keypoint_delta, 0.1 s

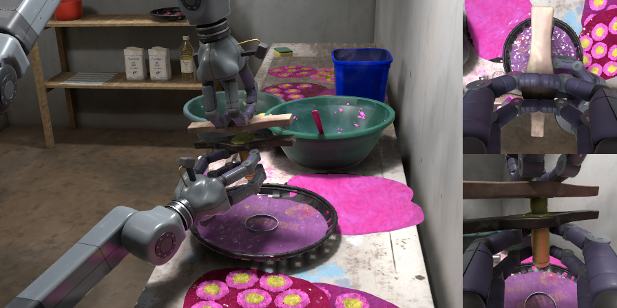R 11 463 1066, 64 -23 73, 73 -11 -68, 24, tips 21 -21 175, 22 23 175, -22 23 175, -22 -20 174. L 0 387 1065, 21 98 5, -31 12 -94, 0, tips 21 6 153, 22 -7 153, -22 -7 152, -22 6 152. Camera 1380, -2 39 92, 100 4 0

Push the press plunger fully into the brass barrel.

R497477502509489490487491510t502529486i500459479m500460480r500539479 L501523503498500500498500500t500485491i500523484m500523486r500478486
